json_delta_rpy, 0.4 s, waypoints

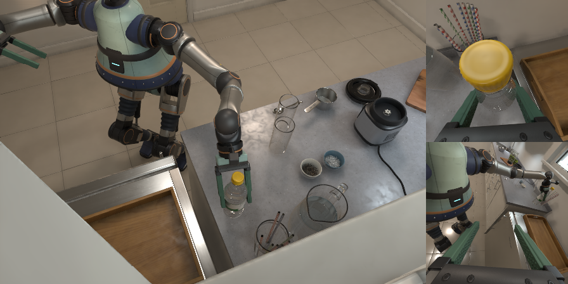R 382 -76 249, -28 77 -57, 77 54 35, 80. L 524 677 120, 54 37 -76, 57 -82 1, 63. Camera 853 754 918, -50 -23 -83, -40 91 0

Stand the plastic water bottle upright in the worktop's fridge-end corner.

{"right": {"position": {"x": -0.4, "y": -0.5, "z": 0.0}}, "left": {"position": {"x": -124.9, "y": -81.4, "z": 8.8}, "rotation": {"roll": 0.4, "pitch": 0.0, "yaw": 6.7}, "grip": 0.72}}
